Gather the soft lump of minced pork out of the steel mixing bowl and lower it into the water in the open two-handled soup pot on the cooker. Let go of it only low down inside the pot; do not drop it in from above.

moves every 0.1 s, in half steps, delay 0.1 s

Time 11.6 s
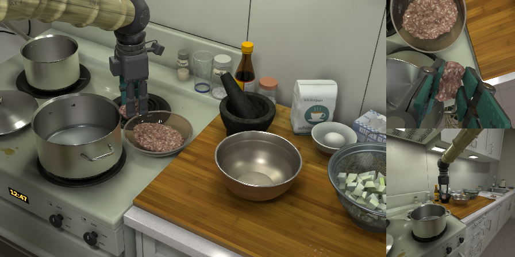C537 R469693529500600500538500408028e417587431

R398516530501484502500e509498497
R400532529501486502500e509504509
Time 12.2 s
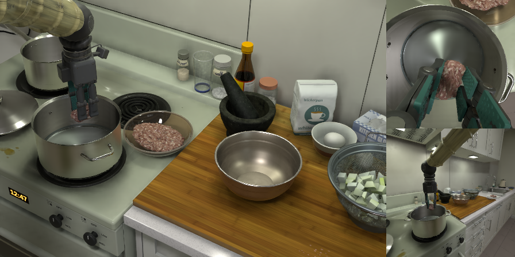C537 R439705537500600500552500415028e420588434

R487584504
R496572501
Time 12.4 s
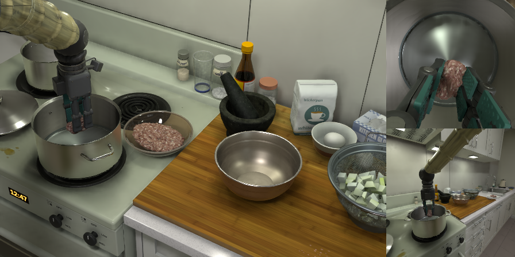C537 R435715538500600500552500415028e421591439

R502558499
R500544500
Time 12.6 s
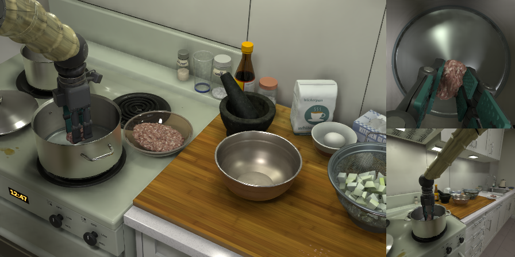C537 R435725538500600500552500415028e422594444

R499530498
R499520498
